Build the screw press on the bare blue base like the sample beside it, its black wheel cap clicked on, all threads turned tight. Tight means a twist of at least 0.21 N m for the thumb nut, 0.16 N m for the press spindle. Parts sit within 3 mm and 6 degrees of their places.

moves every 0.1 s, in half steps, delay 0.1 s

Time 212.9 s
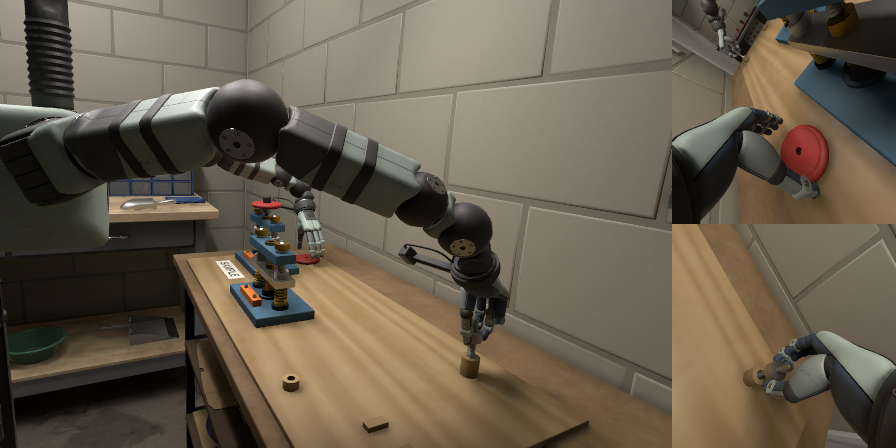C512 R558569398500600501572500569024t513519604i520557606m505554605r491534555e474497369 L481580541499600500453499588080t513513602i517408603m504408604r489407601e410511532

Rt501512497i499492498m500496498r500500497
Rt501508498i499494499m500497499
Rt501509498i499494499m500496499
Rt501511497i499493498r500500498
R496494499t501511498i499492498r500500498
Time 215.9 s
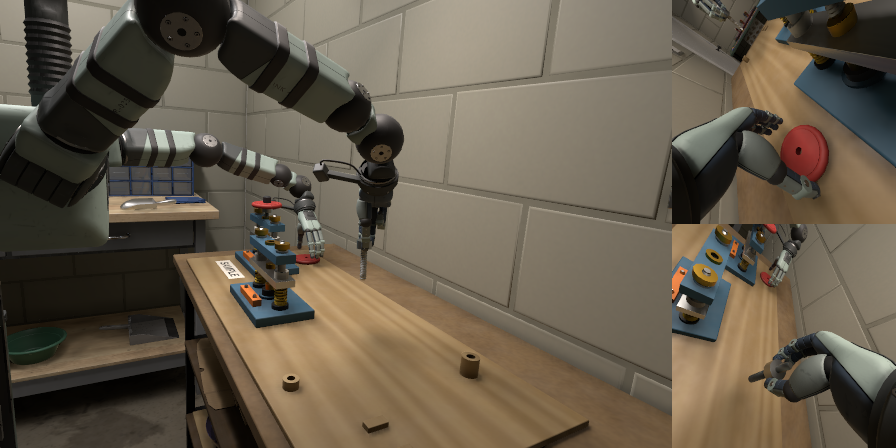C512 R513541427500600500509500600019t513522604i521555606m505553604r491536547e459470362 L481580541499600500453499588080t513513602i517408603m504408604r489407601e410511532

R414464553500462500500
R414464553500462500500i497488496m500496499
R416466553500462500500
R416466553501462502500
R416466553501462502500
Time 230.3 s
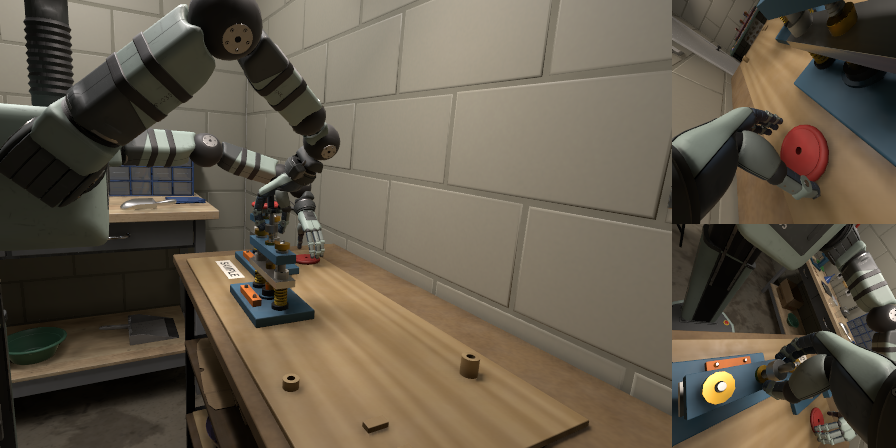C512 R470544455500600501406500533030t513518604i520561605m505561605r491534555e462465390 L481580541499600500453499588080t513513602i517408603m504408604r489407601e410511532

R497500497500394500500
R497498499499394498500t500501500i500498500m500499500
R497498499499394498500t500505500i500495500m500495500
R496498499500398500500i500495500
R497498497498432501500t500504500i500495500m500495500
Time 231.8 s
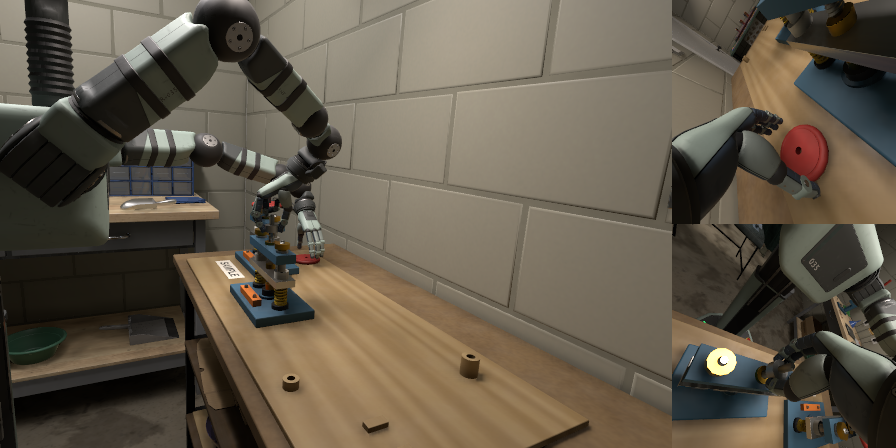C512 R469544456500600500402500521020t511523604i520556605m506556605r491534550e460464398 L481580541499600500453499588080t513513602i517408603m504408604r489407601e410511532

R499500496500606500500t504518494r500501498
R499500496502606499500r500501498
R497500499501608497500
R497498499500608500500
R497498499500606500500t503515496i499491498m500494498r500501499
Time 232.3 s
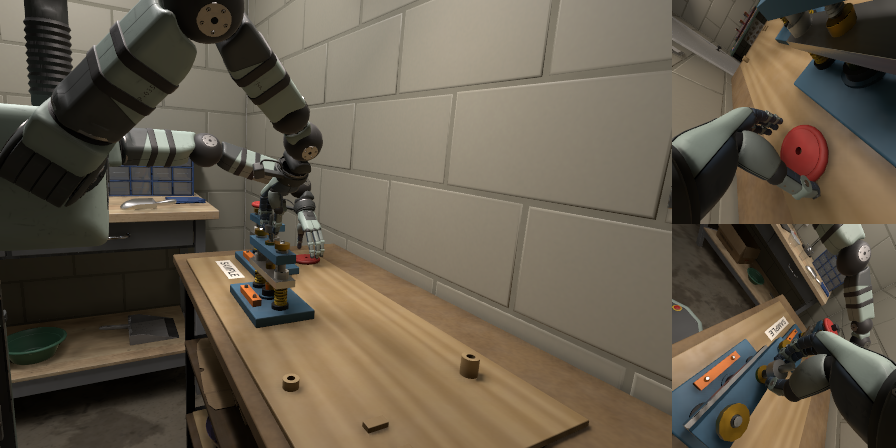C512 R469544455501600501454500589020t512524604i519556605m504555605r491535548e459463378 L481580541499600500453499588080t513513602i517408603m504408604r489407601e410511532

R497500499500606500500t503516495m500493497
R497500499500606500500t503517494i499490497m500492497
R498500501500606500500e462456544
R498500501500606500500e459454574
R498500501500608500500t502515496i499491498m501494498e473470591
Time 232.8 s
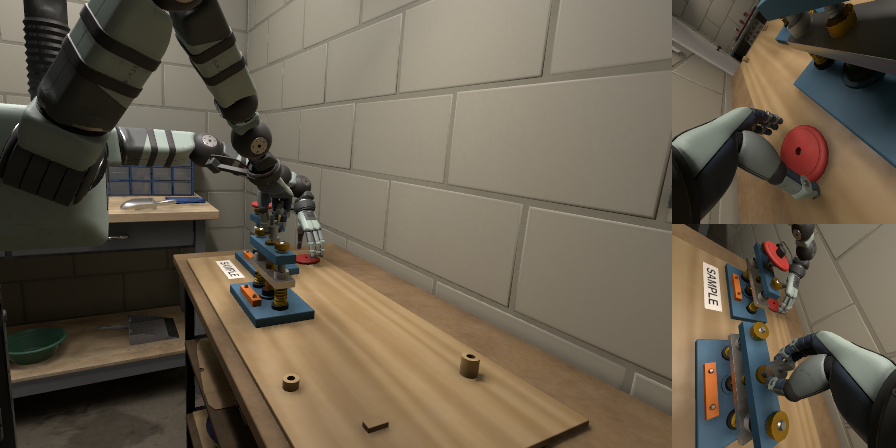C512 R469545455500600500546500589020t513524604i520556605m504555605r491536547e450456376 L481580541499600500453499588080t513513602i517408603m504408604r489407601e410511532

R498500501500608500500t502512497i499492498m501495498e473478610
R500500500500608500500
R500500500500608500500t502512497i499494498
R498500501499608498500t501505499i500498500m500499500
R499500498500604500500t500501500i500501500m500501500
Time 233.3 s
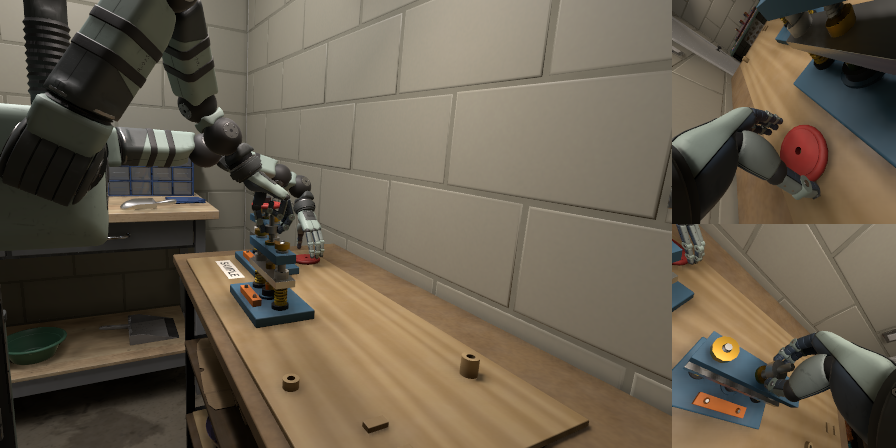C512 R469545455500600500599500512020t512522604i520556605m506555604r491536547e438448404 L481580541499600500453499588080t513513602i517408603m504408604r489407601e410511532

R499500498502570499500t501500500i500501500
R499500498t501500500i500501500m500501500
Rt501500500i500502500
Rt501498499i500503500m500503500
Rt501498499
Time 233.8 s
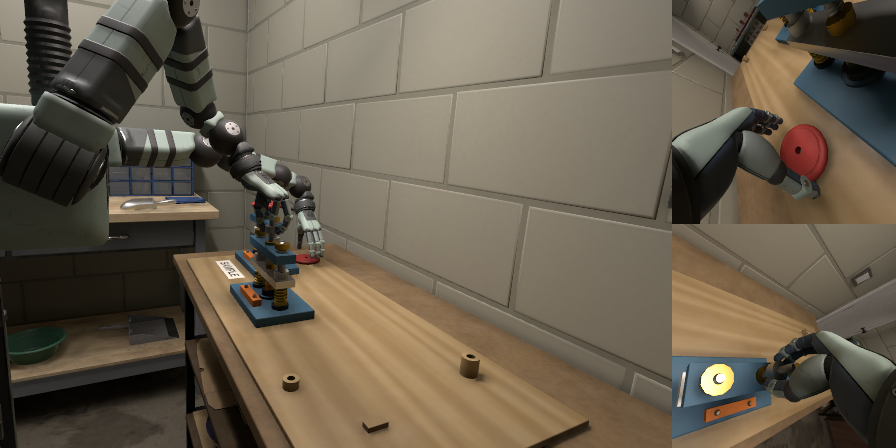C512 R469545455501600500596499472025t512520604i520558605m506557605r491536547e432450418 L481580541499600500453499588080t513513602i517408603m504408604r489407601e410511532

Rt500498499
R499500498500482500500t500498500r500499502e514500485
R499500498500440500500t500499501r500498505
R501498496501408502500r500498505
R498498494501396502500i500501500r500499505
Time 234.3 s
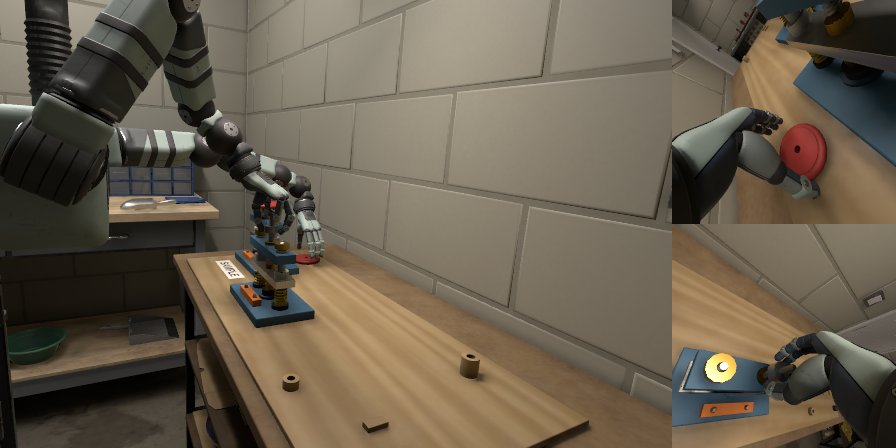C512 R469545456501600500600499499030t513518604i520560605m506560605r491535550e434449413 L481580542499600500453500588080t513513602i517408603m504408604r489407601e410511532

R498498494500394500500r500499504
R499500498500396500500e579540369
R499500498500398500500
R499500498500398500500r500500501
R499498498500396500500
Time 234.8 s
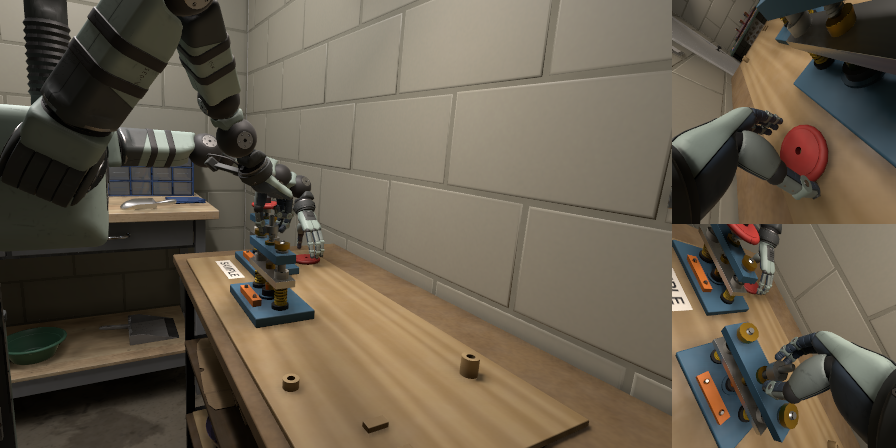C512 R469545456500600500552500586030t513518604i520561605m506560605r491533555e453458376 L481580541499600500453499588080t513513602i517408603m504408604r489407601e410511532

R497498499502394499500
R497498499501394497500
R498498501501394497500
R498500501500392500500
R498500501500392500500
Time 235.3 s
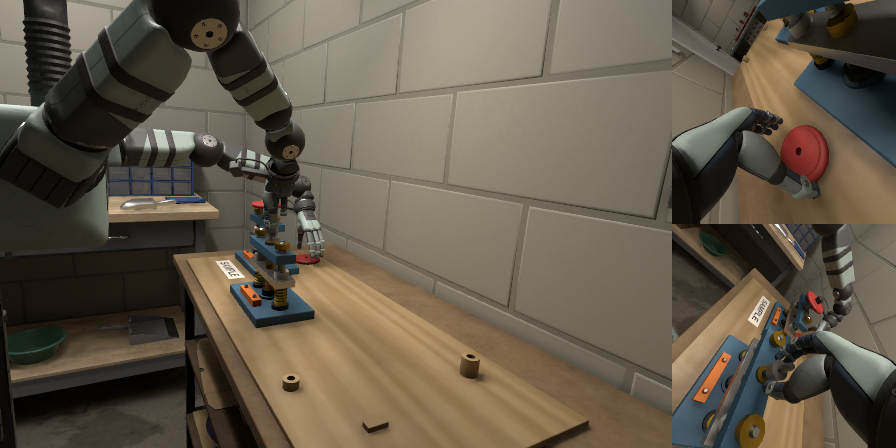C512 R469545455500600501469499595030t513518604i520561605m506560605r491534555e460467370 L481580541499600500453499588080t513513602i517408603m504408604r489407601e410511532

R497500499500392500500
R496498499500392500500
R496498499500394500500
R496498499500394500500
R495498497500394500500
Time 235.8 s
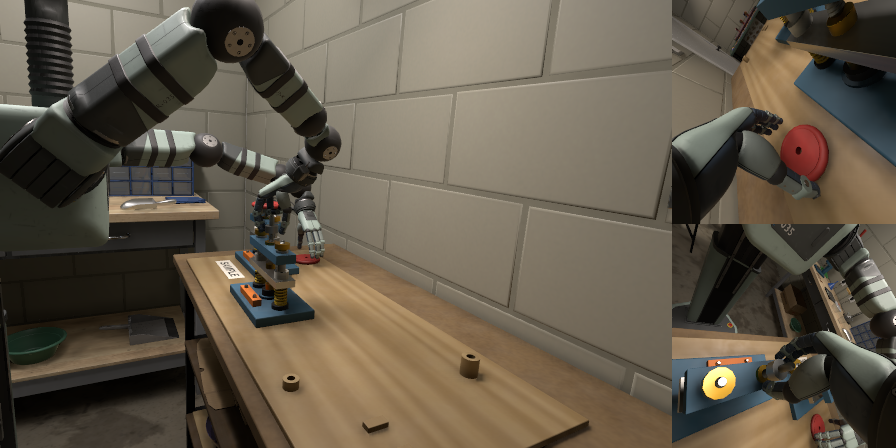C512 R470545456500600501404500528030t513518604i520561605m506560605r491534555e462466392 L481580541499600500453499588080t513513602i517408603m504408604r489407601e410511532

R495500497500394500500
R497500499500394500500t500503500i499498500m500498500
R497498499500394500500t500505500i499495500m500496500
R497498497500408500500t500505500m500496500
R497498497499446498500t500505500i500495500m500496500
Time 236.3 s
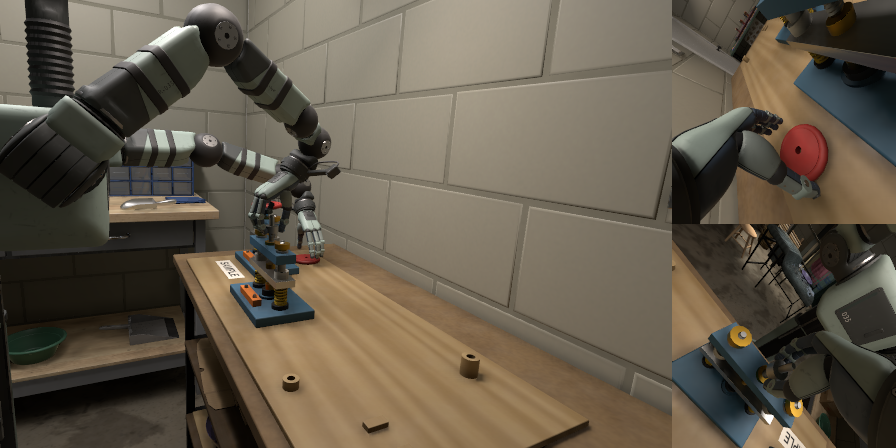C512 R469545456499600500422500437024t513521605i520558605m506558605r491534555e448463422 L481580541499600500453499588080t513513602i517408603m504408604r489407601e410511532

R499500496500482500500t500502500i500499500m500499500
R501500496t500509498i500496499m500497499r500500499
R501500496500514500500t501517495i499492498m499494498r500500497
R499500496499552498500t502520493i499491497m499492497
R499500496502588499500
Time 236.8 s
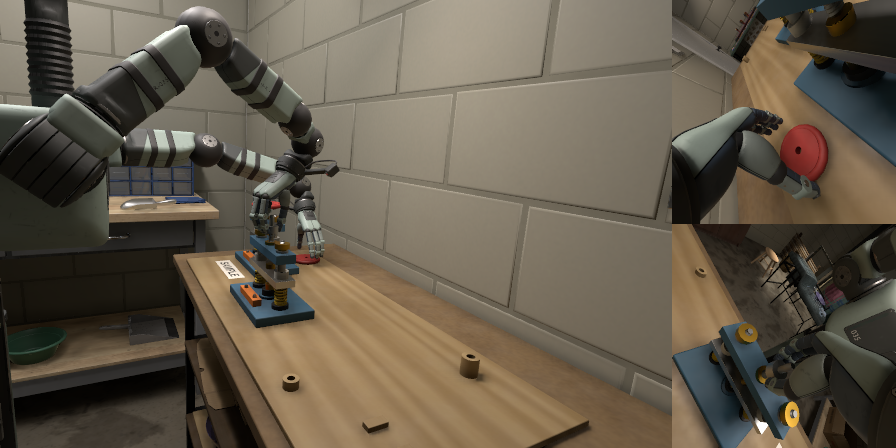C512 R469545456500600500422500437020t512524604i520556605m505556605r491534553e446462425 L481580542499600500453500588080t513513602i517408603m504408604r489407601e410511532

R499500496502604499500t503520494i498489497m500491497r500500498
R498500494500606500500t503519494r500500498
R497498497500606500500r500500498e547510398
R497500497500608500500r500500498
R497500497500608500500
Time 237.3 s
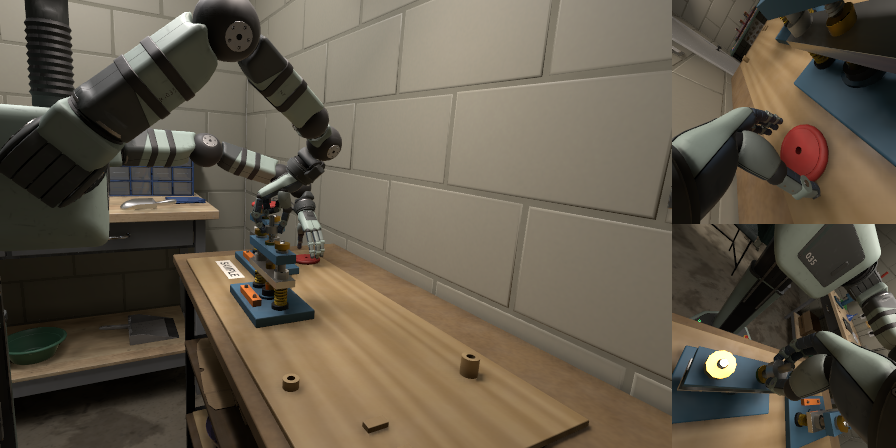C512 R469545456500600500402500518019t512524604i520556605m505555605r491534550e459464403 L481580541499600500453499588080t513513602i517408603m504408604r489407601e410511532

R497498497500606500500r500501498
R497500499500606500500
R497500499500606500500
R497498499500606500500r500501499
R497500499499606498500
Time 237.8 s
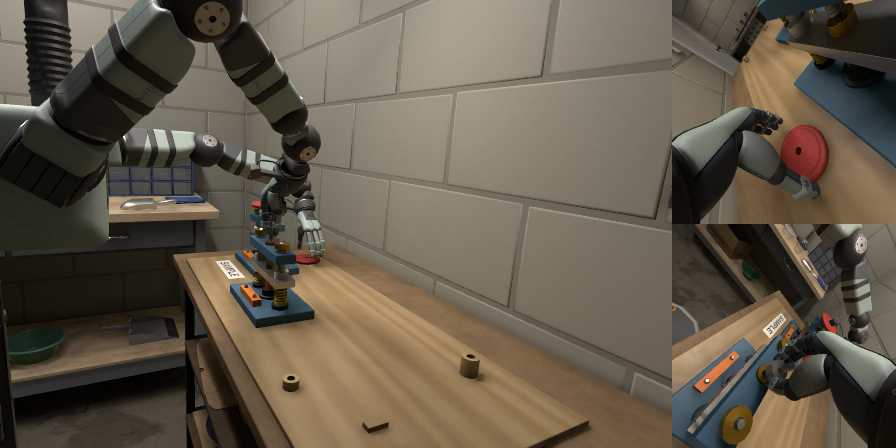C512 R469545455500600500459500591019t512524604i520556605m505555605r491535548e458463378 L481580541499600500453499588080t513513602i517408603m504408604r489407601e410511532

R497500499499606498500
R497500499499606498500e468466517
R498500501500606500500
R498500501500606500500e461456580
R498500501500608500500e475472597
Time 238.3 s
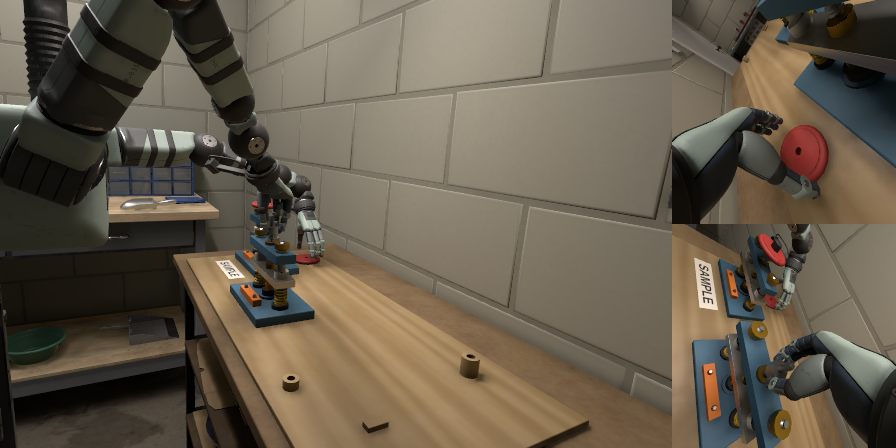C512 R469545455500600500551500586019t512524604i520556605m505555605r491535548e449455377 L481580541499600500453499588080t513513602i517408603m504408604r489407601e410511532

R498500501500608500500e467478616
R500500500500608500500
R500500500499608498500t503513496i499493498m500494498r500501499
R500500500499608498500t500504500i500499500m500499500r500501500
R500500500500596500500t499500500i500501500m500501500r500499500
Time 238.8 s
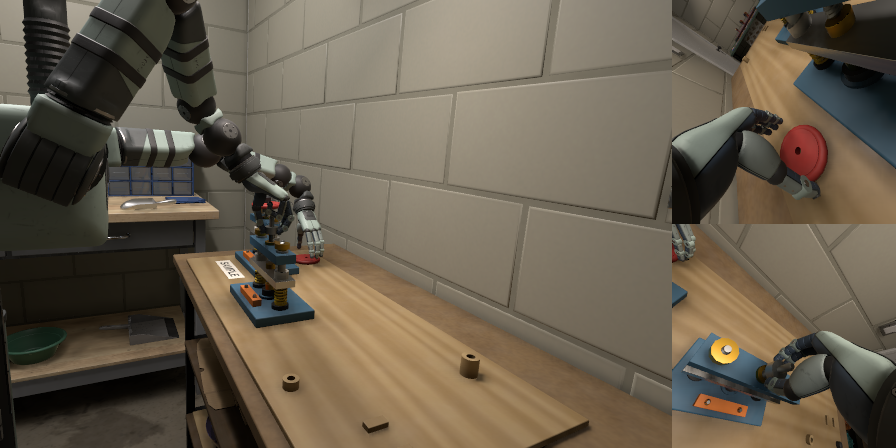C512 R469545455501600500600499496021t512522605i520556605m505555605r491536547e434449412 L481580541499600500453499588080t513513602i517408603m504408604r489407601e410511532

R499500498502558499500t500500499m500501500r500499501
R499500498t502500500i500502500m500501500
R499500496501504502500t502500500m500501500
Rt501498500i500504500m500504500
Rt501497500i500503500
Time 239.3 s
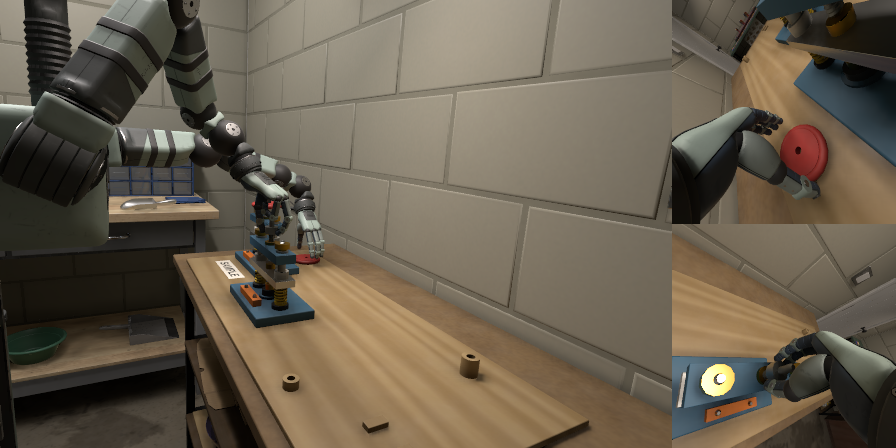C512 R469545456500600500596500471025t512520605i520558605m505557605r491535548e432450418 L481580541499600500453499588080t513513602i517408603m504408604r489407601e410511532

hold
R499498498500492500500r500499503
R499498496500456500500r500499505e520494464
R499498496500418500500t500501500
R498500494501398502500r500500504
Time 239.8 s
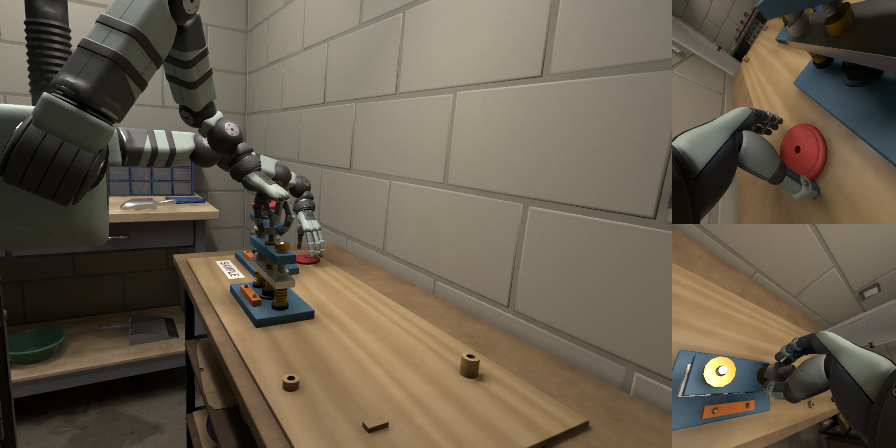C512 R469545456500600500600500492031t512517605i520561605m505561605r491534552e434450415 L481580542499600500453500588080t513513602i517408603m504408604r489407601e410511532

R500500494501394502500
R499498496502396499500r500500502
R499500498502398499500
R499500498500398500500e572566380
R500498500500398500500
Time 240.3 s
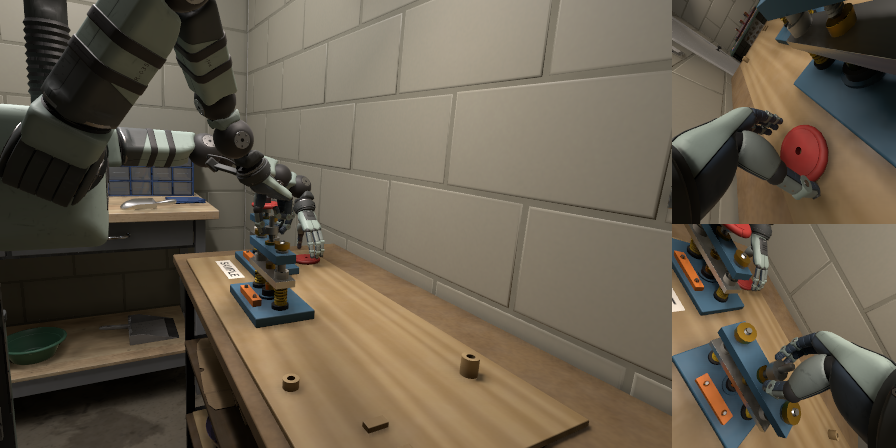C512 R469545455499600500558500581030t513518605i520561605m505561605r491534555e452457378 L481580541499600500453499588080t513513602i517408603m504408604r489407601e410511532

R497498499499396498500
R497498499501394497500
R498498501502392499500
R498500501500392500500
R498500501499392498500
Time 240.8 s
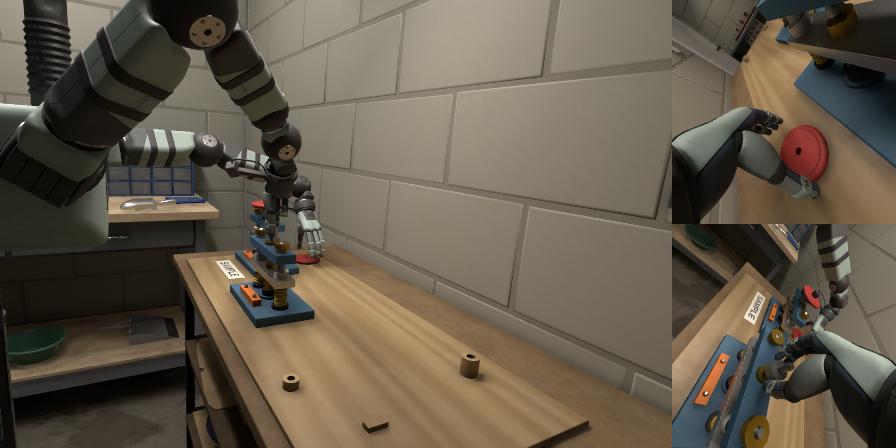C512 R469545455500600500467500594030t513518605i520561605m505561605r491534555e460467372 L481580541499600500453499588080t513513602i517408603m504408604r489407601e410511532

R497500499500392500500
R496498499500394500500
R496498499500394500500
R495498497500394500500
R495500497500394500500
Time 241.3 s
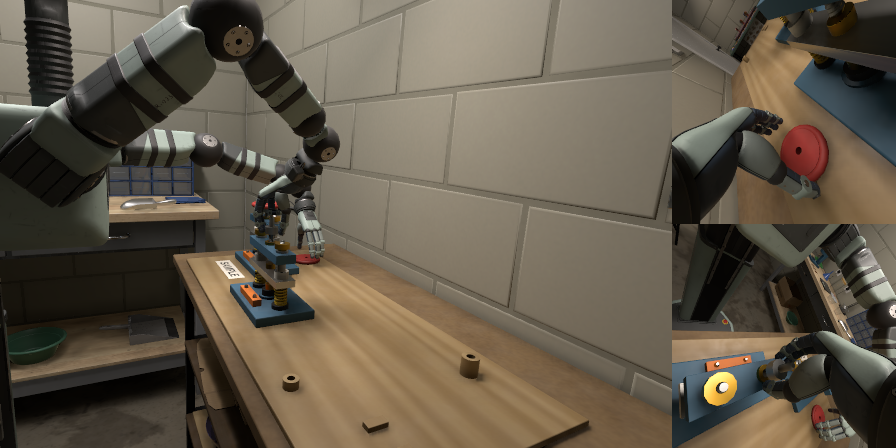C512 R470545456500600501406500535030t512518605i520561605m505561605r491534555e462466390 L481580541499600500453499588080t513513602i517408603m504408604r489407601e410511532

R496500499500394500500
R497498499500394500500t500502500i500498500m500499500
R497498499500394500500t500505500i500495500m500495500
R497498499500396500500t500506500i500495500
R497498497500428500500t500505500i500494500m500495500
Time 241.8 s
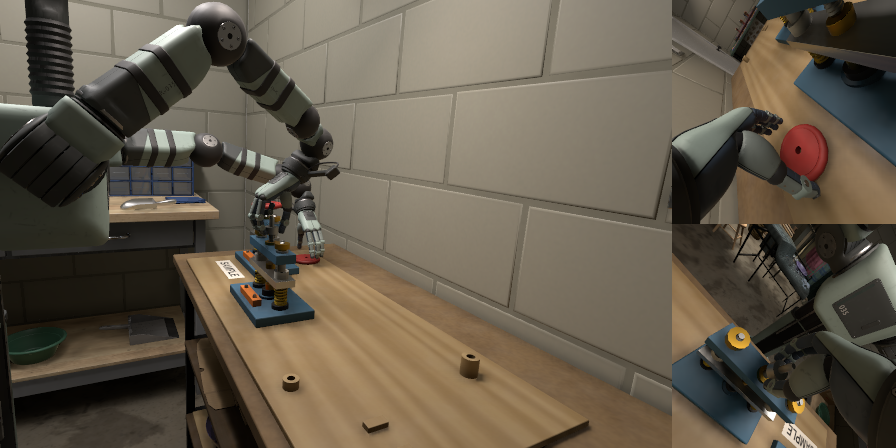C512 R470545456500600500423500436023t513522605i520558606m505558606r491534555e445462425 L481580541499600500453499588080t513513602i517408603m504408604r489407601e410511532

R497498497500470500500t500502499i500498499m500498499
Rt501510497i499495498m500496498r500500499
R501500496500504500500t501518494i498491497m500494497r500500497
R499500496499536498500t502521493i498490497m500492497
R499500496499576498500
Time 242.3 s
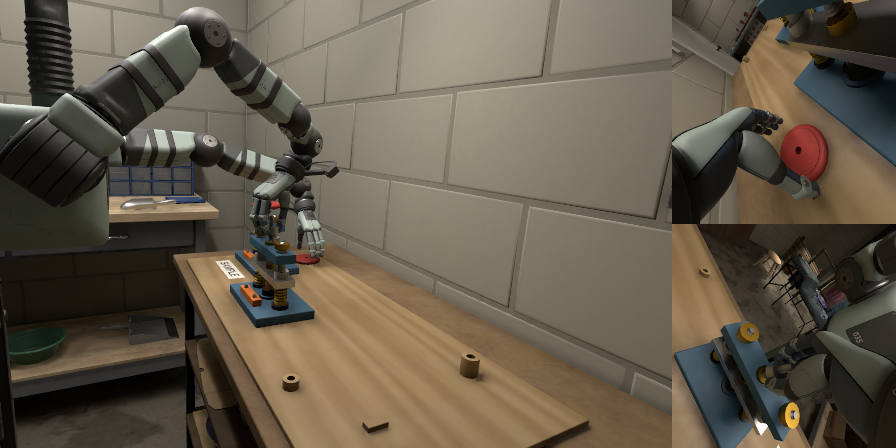C512 R469545456500600500426500433020t512523604i520556605m505556605r491534553e444462427 L481580541499600500453499588080t513513602i517408603m504408604r489407601e410511532

R499500496502600499500i499490497m500492497r500500498
R498500494503606501500r500500498
R499498496500606500500r500500498
R497498497498608501500e539510395
R497500497500606500500r500501498
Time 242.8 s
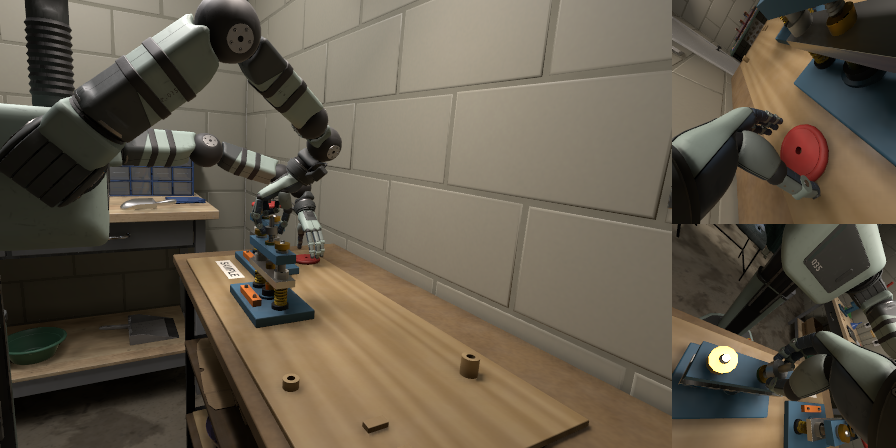C512 R470545456500600500402500520019t511524604i521556605m505556605r491534550e460464399 L481580541499600500453499588080t513513602i517408603m504408604r489407601e410511532

R497500497502606499500
R497498497500606500500
R497498499500606500500t504519494r500501498
R497500499500608500500
R497500499499606498500
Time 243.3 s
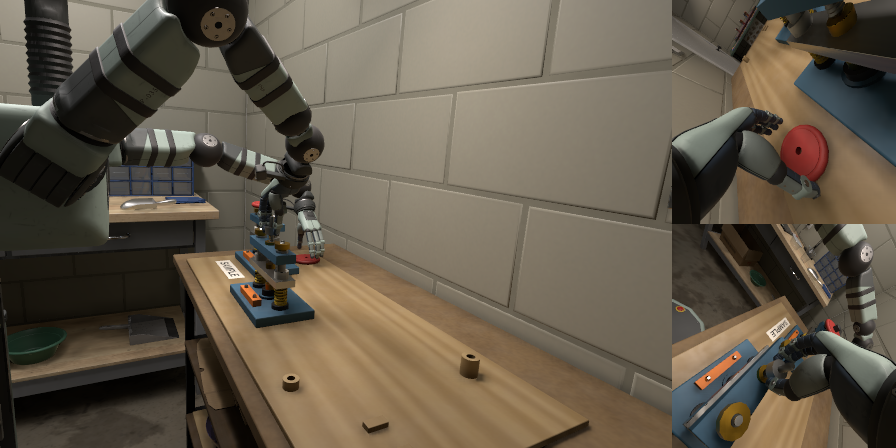C512 R469545455500600500452500588019t512524604i521556605m505556605r491536548e459464379 L481580541499600500453499588080t513513602i517408603m504408604r489407601e410511532

R497500499499606498500
R497500499500606500500
R498498501500606500500e464458539
R498500501500606500500e460454572
R498500501499608498500e471466592
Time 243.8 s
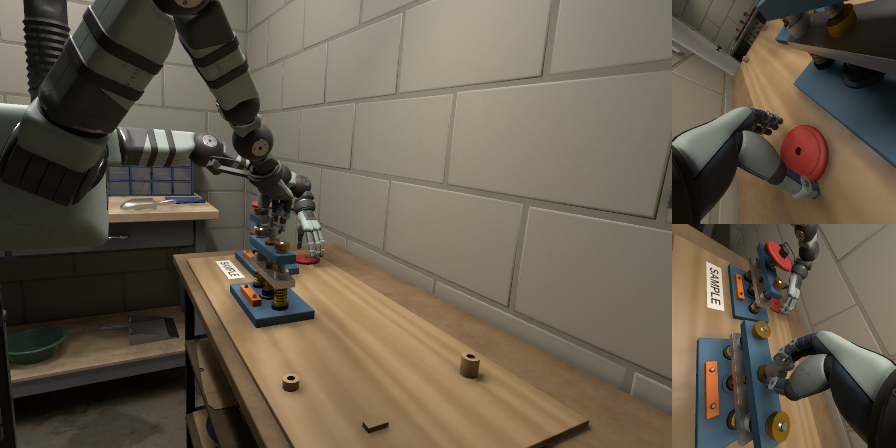C512 R469546455500600500545500589019t512524604i521556605m505556605r491536547e451457375 L481580541499600500453499588080t513513602i517408603m504408604r489407601e410511532

R498500501500608500500e473478610
R500500500500608500500
R500500500500608500500t504517495i498491498m500493498
R500498500499608498500t501507498i499497499m500497499e449500620
R500500500502606499500t499500500i500501500m500501500
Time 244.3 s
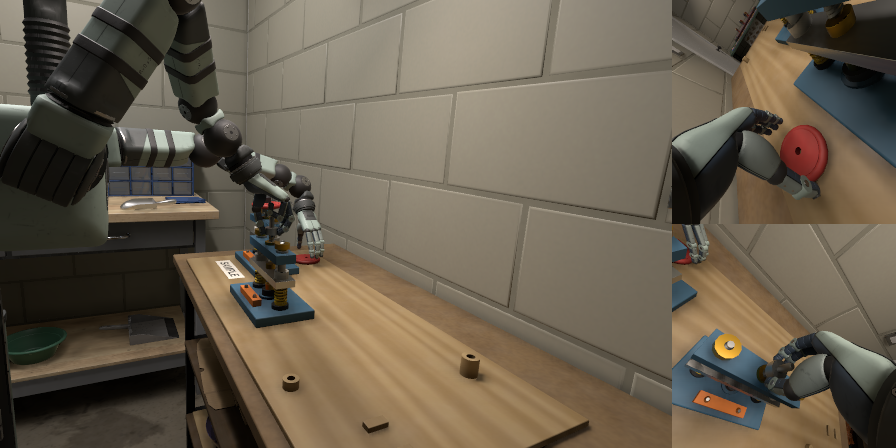C512 R469546455500600500599500514020t513523604i520556605m505555605r491536547e439449404 L481580541499600500453499588080t513513602i517408603m504408604r489407601e410511532

R500500500502574499500
R499500498500534500500t501500500i500501500m500501500
Ri500502500m500501500
Rt502499500i500503500m500502500
Rt501498500m500503500
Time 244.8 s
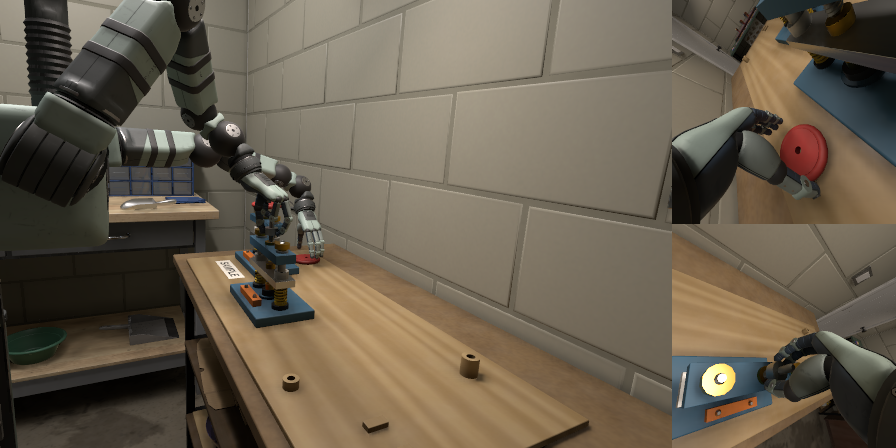C512 R469546456501600500596499471024t511521605i521558605m505557605r491536547e434451418 L481580541499600500453499588080t513513602i517408603m504408604r489407601e410511532

Rt501498499m500502500
R499500498500484500500
R499498498501446502500t500499500r500499503
R499498496501412502500r500498505
R498498494500398500500m500501500r500498506
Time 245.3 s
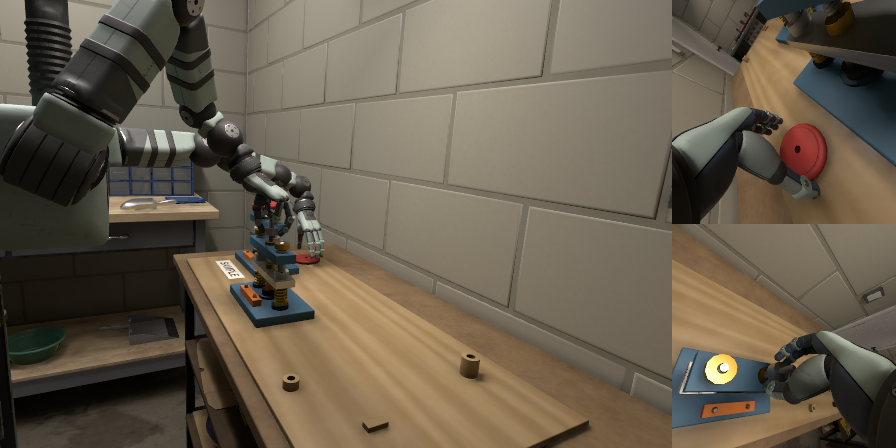C512 R469546456500600500600500496029t512518604i521560605m505560605r491535548e435450414 L481580542499600500453500588080t513513602i517408603m504408604r489407601e410511532

R498498494502398499500i499501500r500499505e567514383
R499500498502400499500
R501500497500402500500r500500502
R499500498500402500500
R497498499500400500500
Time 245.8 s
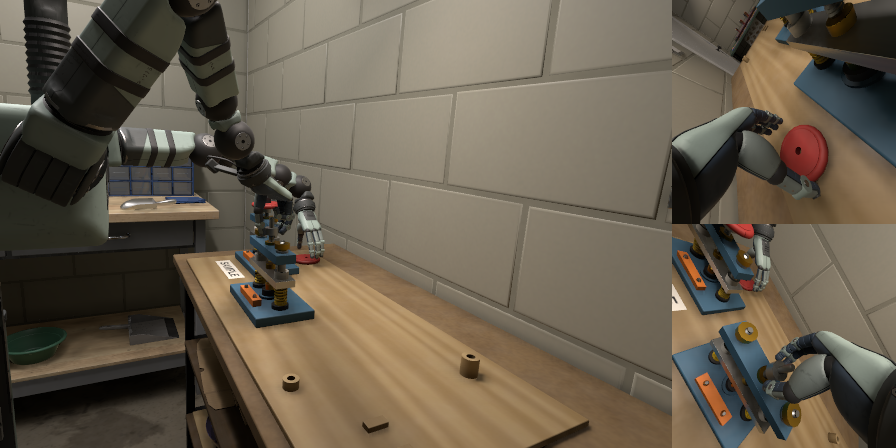C512 R469546456500600500564500577030t512518604i520561605m505561605r491534555e450455384 L481580541499600500453499588080t513513602i517408603m504408604r489407601e410511532

R497498499500398500500
R499498498499398498500e535552465
R499500498501396497500
R498500501502396499500
R498500501500396500500
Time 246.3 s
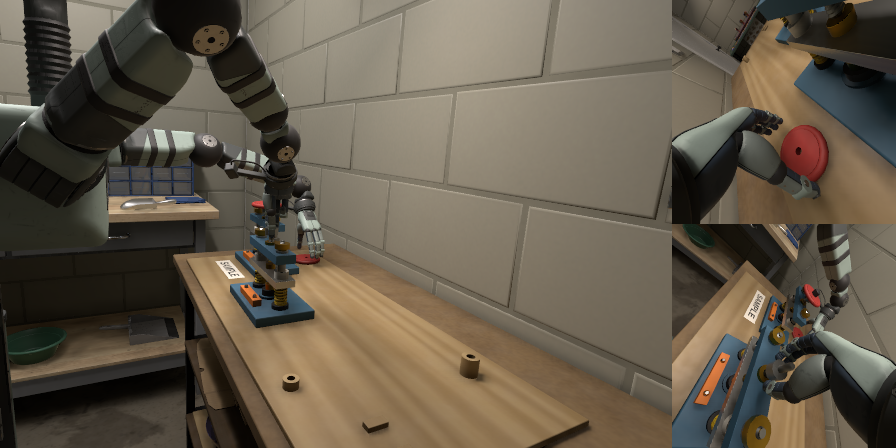C512 R469546455500600501477499597030t512518604i520561605m505561605r491534555e460469368 L481580541499600500453499588080t513513602i517408603m504408604r489407601e410511532

R496498499500396500500
R496498499500396500500
R496498499500398500500
R496498499500398500500
R496498499500398500500
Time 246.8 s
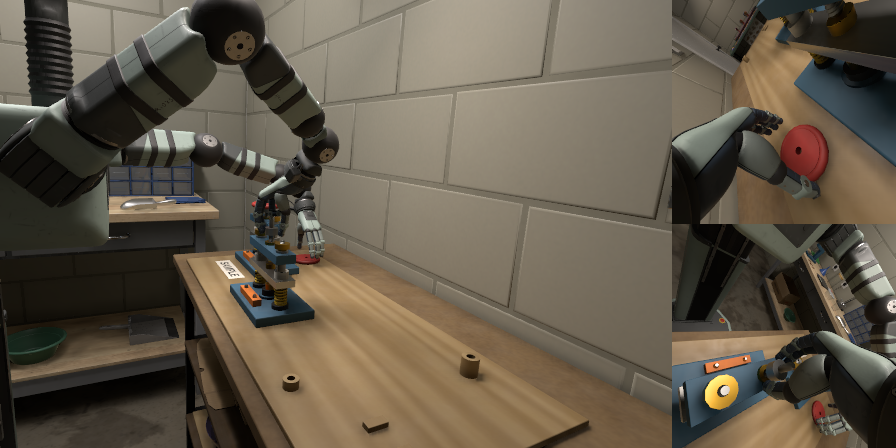C512 R470545455500600501405500531030t512518604i520561605m505561605r491534555e462466394 L481580541499600500453499588080t513513602i517408603m504408604r489407601e410511532

R497500499500398500500
R497500497500396500500t500502500i500499500m500498500
R496498499500398500500t500505500i500496500m500495500
R496498499500408500500
R497498497500444500500t500504500i500496500m500495500
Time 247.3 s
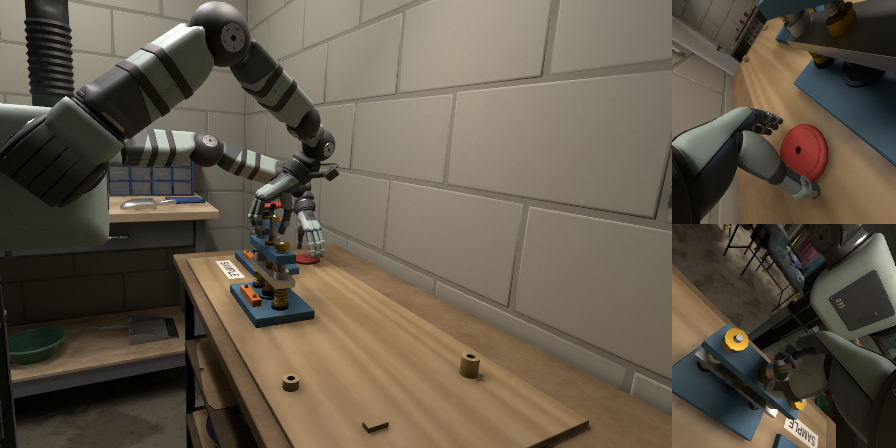C512 R469546456499600500417500444023t513521605i520558605m505557605r491534555e448463423 L481580541499600500453499588080t513513602i517408603m504408604r489407601e410511532

R499498496500480500500t500500499i500501500m501500500
Rt501508498i500497499m500497499
R501500496500510500500t501516495i499494498m500494497r500500498
R499500496499550498500t501514497
R499500496501590497500t502515496i499494499m500493497r500500497
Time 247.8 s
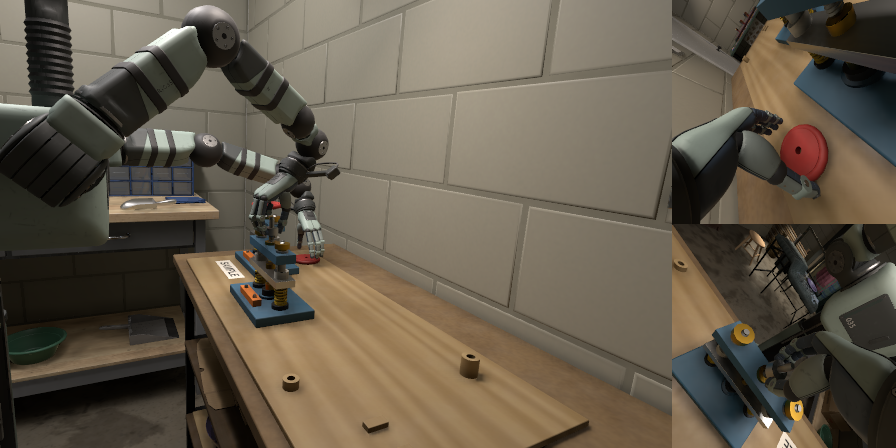C512 R469545456500600500419499442021t512523604i520557605m505556605r491534554e446463425 L481580541499600500453499588080t513513602i517408603m504408604r489407601e410511532

R500500494502610499500t502515496i499493499e571514390
R498500494501614502500r500500498
R497500497501614502500t503516495m500492497r500500498
R497500497500614500500t504518494i499492498m499491497r500500498
R497500497500614500500r500501498
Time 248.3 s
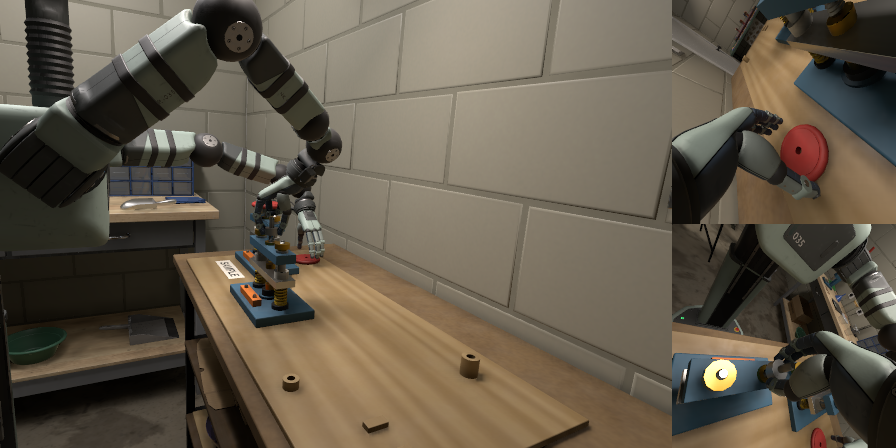C512 R470546456500600501407500536020t511524604i520557605m505556605r491534551e460465397 L481580541499600500453499588080t513513602i517408603m504408604r489407601e410511532

R497500497500614500500r500501498
R497500499500614500500r500501498e489502415
R497500499500612500500
R497500499499612498500
R497500499497612499500t504517495r500501499
